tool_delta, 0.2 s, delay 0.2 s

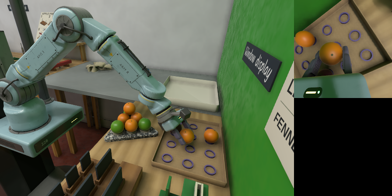R 128 371 421, 55 72 -41, -63 5 -77, 51. Base. Camera 426, 1 45 89, 100 -2 0

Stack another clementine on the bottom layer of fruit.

R461514409481494501499 B500500500
